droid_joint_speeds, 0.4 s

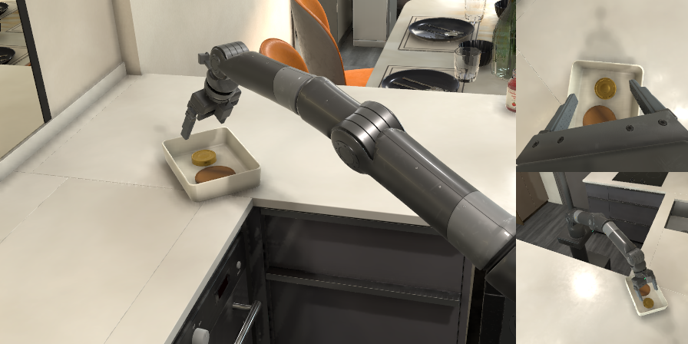R joints 25 61 -22 31 23 57 -8, 827 -465 102, 47 -27 -84, -49 -87 0, 97. Camera 180 960 850, 30 -82 -49, -95 -31 -7

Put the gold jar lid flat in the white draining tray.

[-0.19, -0.50, -0.15, 0.71, 0.08, -0.12, -0.16, 0.00]
